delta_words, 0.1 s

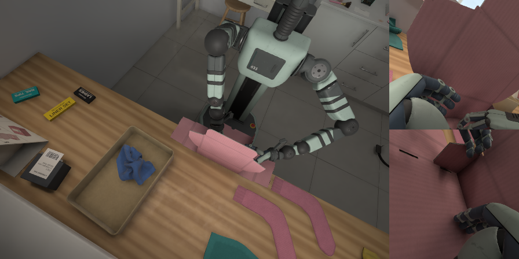R 221 909 374, 1 100 0, 24 0 -97, 81, tips 13 -10 103, 18 89 104, 2 89 105, -11 90 102. L 329 825 317, -86 9 50, 50 -5 87, 44, tips 13 -11 105, 18 -67 105, 4 -67 105, -12 -68 102. Base. Camera 1664, 10 89 45, 99 -11 0

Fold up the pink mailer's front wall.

R right 1 up 6 away 5 ccw 1 close 6t500507501i500494501m500492501r500497500 L down 11 near 3 tipaway 2 tipright 1 close 1t500500500i500500500m500500500r494496500 B500500500
